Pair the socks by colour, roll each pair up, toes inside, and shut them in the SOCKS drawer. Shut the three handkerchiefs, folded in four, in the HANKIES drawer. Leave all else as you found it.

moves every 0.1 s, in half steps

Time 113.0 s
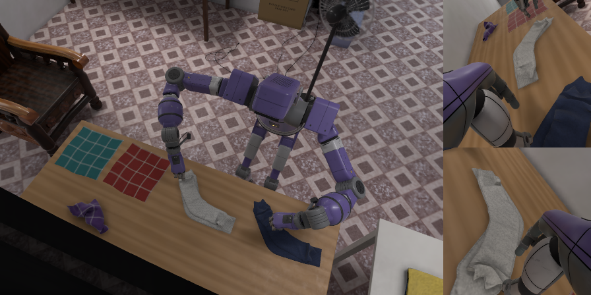C559 R461825410500600500524500403024t515519624i515574625m506543574r490541566e454763505 L569805341500600499598500482024t515481624i515426625m507457574r490460566e645788374

hold
hold
R498500501
hold
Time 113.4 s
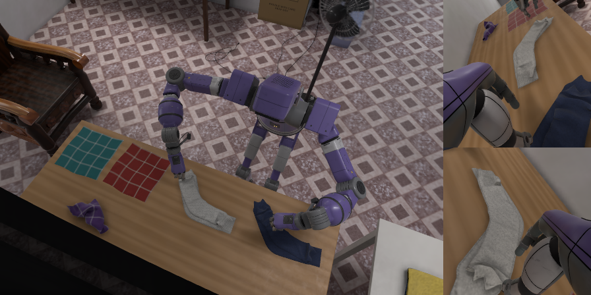C559 R461825410500600500524500403024t515519624i515574625m506543574r490541566e455762505 L570805341500600499598500482024t515481624i515426625m507457574r490460566e646788374

R500500500
hold
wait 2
Rt500495501i501506501m500500506
Rt500485501i501513501m499504524
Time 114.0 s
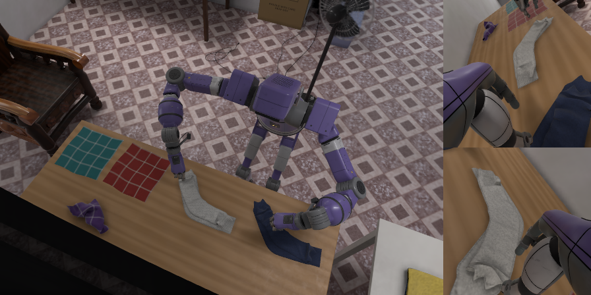C559 R461825410500600500524500403029t515517625i516578626m506543579r490541566e455762505 L570805341500600499598500482024t515481624i515426625m507457574r490460566e646788374

Rt500475500i505522501m498528544
Rt500475498i506521499m499552541
Rt500483497i506517497m500552523
Ri504509498m502536506
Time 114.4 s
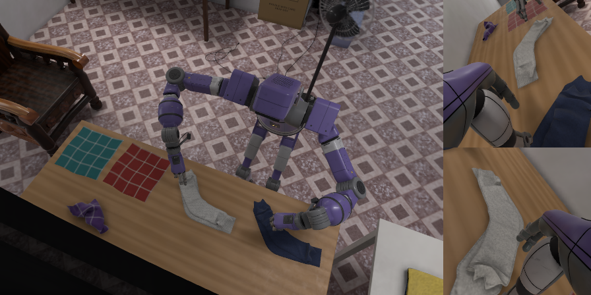C559 R461825410500600500524500403095t515489623i522604625m505596626r490541566e455762505 L570805341500600499598500482024t515481624i515426625m507457574r490460566e646788374

Rm502516500
hold
hold
Rm500501500
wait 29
R503502501t500508502i500497501m500497500
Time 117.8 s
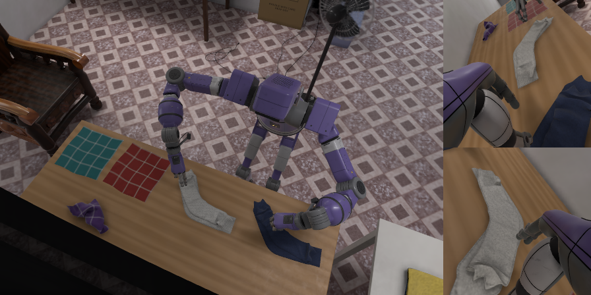C559 R461825410500600500524500403096t515488623i523604625m506606625r490541566e455762505 L570805341500600499598500482024t515481624i515426625m507457574r490460566e646788374

R506504504497500499500t500514502i500492501m500492500
R510508506t500516501i500489500m500488500
R512510507497500499500t500512500m500488500
R514512507497500499500t500510500i501496498m500488500
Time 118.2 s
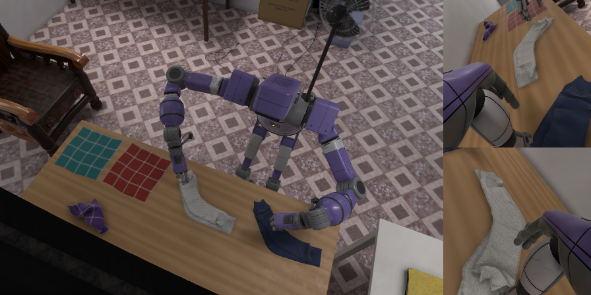C559 R463826411500600498524498403071t515506625i523592626m506592625r490541566e455762506 L570805341500600499598500482024t515481624i515426625m507457574r490460566e646788374

R515514508496500500500t500506500i501494499m500488500
R515514508495500498500t500507500i500488500m500489500
R512516507495500498500i500489500m500495500
R509516505i500495500m500496500
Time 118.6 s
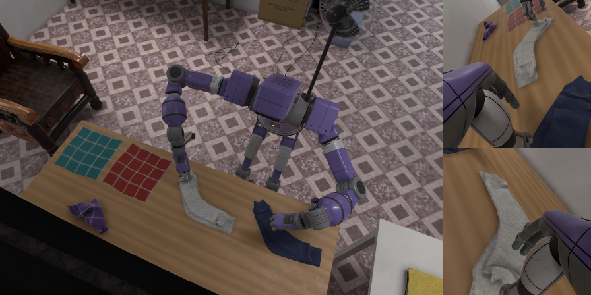C559 R466830412501600494524494403052t515513625i524580625m506581625r490541566e456761508 L570805341500600499598500482024t515481624i515426625m507457574r490460566e646788374

R506516504497500499500t500502500
R506518504495500498500t500510499i499496500m500493499r500500498
R504518503t500501500i500499500m500499500r500499500
R501516502497500499500t500498500m500501500r500500501
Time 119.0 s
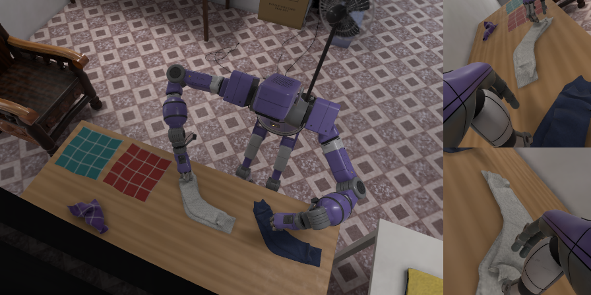C559 R467833413502600492523492403045t515518624i524578625m506577625r490540565e456761509 L570805341500600499598500482024t515481624i515426625m507457574r490460566e646788374

R500518500r500500501
R500520500
R500520500m500501500
R500518500
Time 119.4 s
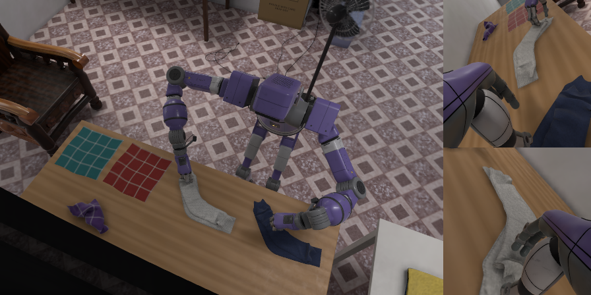C559 R467838413502600491523491403050t515515624i524579625m506579625r490540566e455762508 L570805341500600499598500482024t515481624i515426625m507457574r490460566e646788374

R500516500
R500514500
R500510500
hold
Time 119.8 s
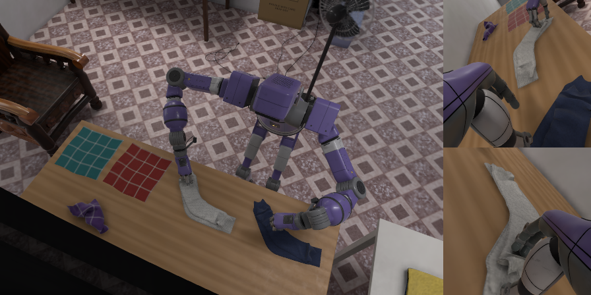C559 R467840413502600491523491403050t515515624i524579625m506579625r490540566e455764507 L570805341500600499598500482024t515481624i515426625m507457574r490460566e646788374

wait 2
R500500500
R500502500
R500504500
R500504500
R500504500
hold
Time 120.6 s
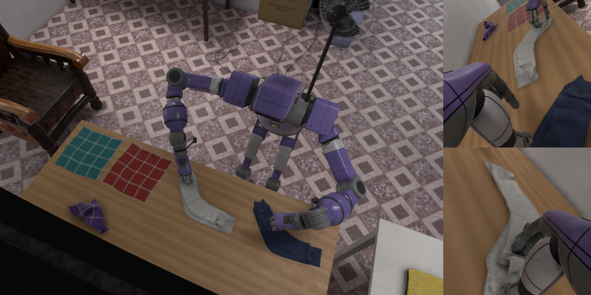C559 R467841413502600492523491403050t515514624i524579625m506579625r490540566e455764507 L570805341500600499598500482024t515481624i515426625m507457574r490460566e646788374

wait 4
R501502497t500505500i500495500m500495500
R502502495
R501502493t500505500i500495500m500495500
R501502493t500504500i500495500m500495500
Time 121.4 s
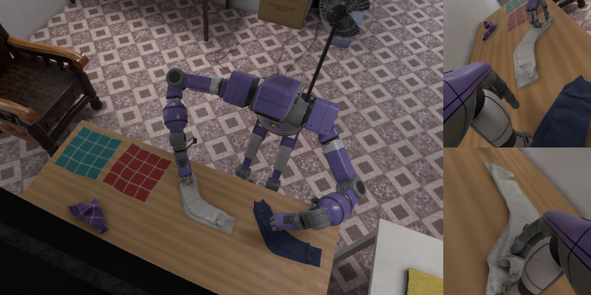C559 R468841412502600492523491403041t515518624i524574625m506575625r490540566e455765506 L570805341500600499598500482024t515481624i515426625m507457574r490460566e646788374

R501502493t500504500i500495500m500495500
R502502495t500504500i500495500m500495500
R502502495t500504500i500495500m500495500
R503502492t500504500i500495500m500495500
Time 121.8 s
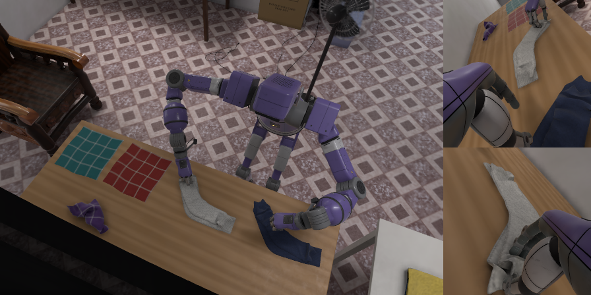C559 R468841411502600491523491403032t515522624i524568625m506568625r490540566e455766505 L570805341500600499598500482024t515481624i515426625m507457574r490460566e646788374

R501502493t500505500i500495500m500495500
R501502493t500505500i500495500m500495500
R501502493t500505500i500494500m500495500
R501502493t500505500i500494500m500495500
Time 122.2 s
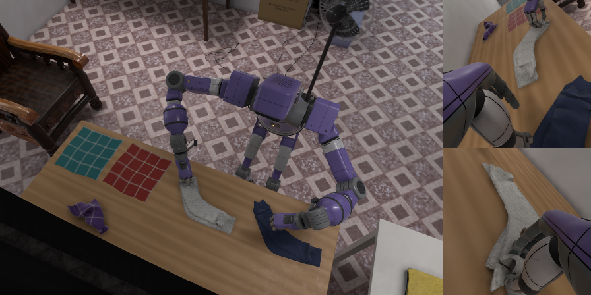C559 R468841409502600491523491403020t515527625i524562626m506562625r490540566e455767504 L570805341500600499598500482024t515481624i515426625m507457574r490460566e646788374

R502502495t500505500i500494500m500495500
R502502495t500505500i500494500m500495500
R501502493t500506500i500493500m500495500
R501502493t500506500i500493500m500495500
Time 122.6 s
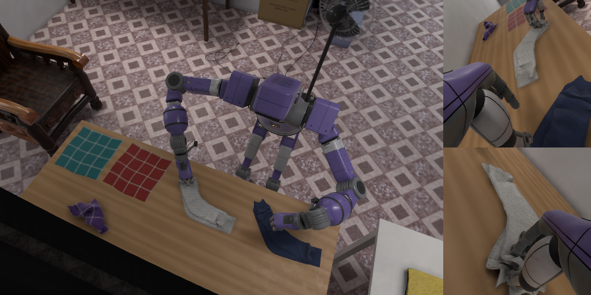C559 R469841407502600491523491403008t515532625i524555626m506556625r490540566e454768503 L570805341500600499598500482024t515481624i515426625m507457574r490460566e646788374

R502504495t500506500i499493499m500495500
Rt500507499i499494498m500494499
R500502500t500504499m500494500
Rt500505498i500497499m500496499
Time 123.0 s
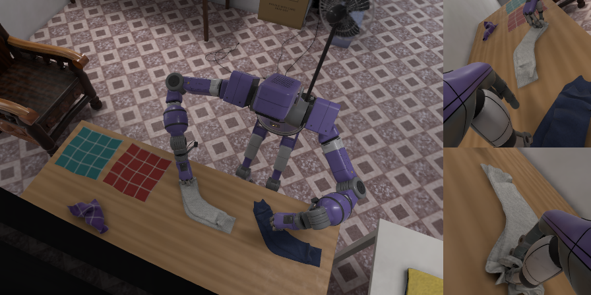C559 R469841407502600491523491403003t515533626i524550625m507551627r490540566e454768503 L570805341500600499598500482024t515481624i515426625m507457574r490460566e646788374

Rt501514496i498495498m499496497r500500499
Rt502522493i497491497m499493495r500500497
Rt502527490i496489495m499490494
Ri496488495r500500497
Rr500500497
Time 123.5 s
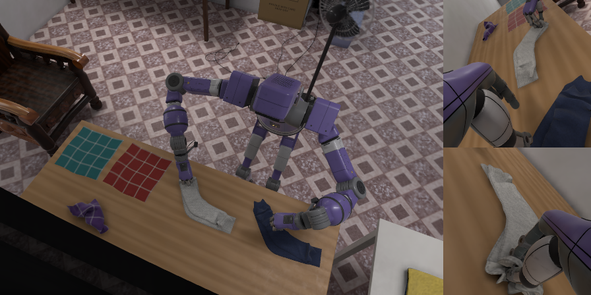C559 R469841407502600491523491403000t515535625i524550626m508552625r490540563e454768503 L570805341500600499598500482024t515481624i515426625m507457574r490460566e646788374

hold
R500500500503500501500r500500497
R502496499508500503500
R501490497515498504500r500501497
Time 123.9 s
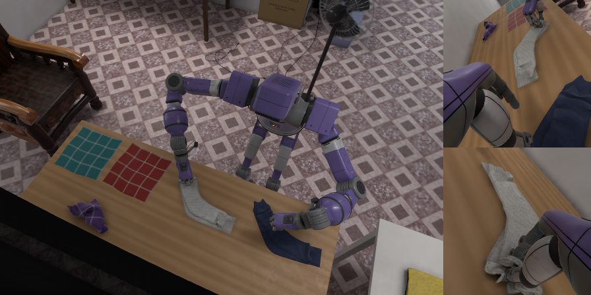C559 R469840407501600494523494403000t515535625i524550626m508552625r490540559e454768502 L570805341500600499598500482024t515481624i515426625m507457574r490460566e646788374

R502484495520498504500
R501482493525500506500r500501498
R502484490528500507500r500501498
R501486488530500508500
